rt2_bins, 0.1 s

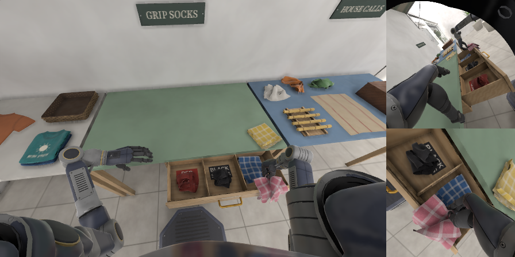R 270 -437 790, -50 -15 -85, 81 25 -53, 0, tips 17 57 118, 23 71 129, 4 66 126, -13 64 122, -27 66 110. L 370 209 918, 6 -42 -91, -11 90 -42, 96, tips 15 18 120, 21 -108 123, 4 -112 122, -12 -113 118, -28 -110 98. Base. Camera 107 -9 1491, 61 -7 -79, -12 -99 0

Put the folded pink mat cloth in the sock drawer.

0 129 128 128 128 128 127 255 128 128 128 128 128 128 128 128 128 128 128 128 128 128 128 128 128 128 128 128 128 0 128 128 128 128 128 128 128 128 128 128 128 128 128 128 128 128 128 128
